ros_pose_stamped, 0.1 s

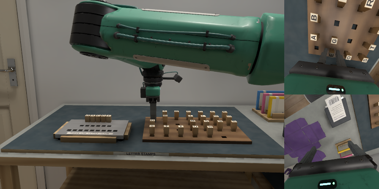R 574 64 246, 0 0 -100, 0 100 0, 110. L 444 631 49, 1 -1 -100, -97 -24 -1, 29. Base. Camera -357 418 320, 93 30 -22, 30 -95 -1
right_pose: {position: {x: 0.5741, y: 0.0643, z: 0.2461}, orientation: {x: 0.000, y: -1.000, z: 0.001, w: 0.001}}
right_gripper: {position: 0.1100}
left_pose: {position: {x: 0.4441, y: 0.6312, z: 0.0487}, orientation: {x: 0.787, y: -0.617, z: 0.007, w: 0.001}}
left_gripper: {position: 0.0289}
base: {forward: 0.0000, left: 0.0000, turn_left: 0.000}

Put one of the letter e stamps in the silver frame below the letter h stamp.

right_pose: {position: {x: 0.5743, y: 0.0644, z: 0.2460}, orientation: {x: 0.000, y: -1.000, z: 0.002, w: 0.001}}
left_pose: {position: {x: 0.4452, y: 0.6315, z: 0.0483}, orientation: {x: 0.787, y: -0.617, z: 0.008, w: 0.001}}
left_gripper: {position: 0.0000}
base: {forward: 0.0000, left: -0.0001, turn_left: 0.000}
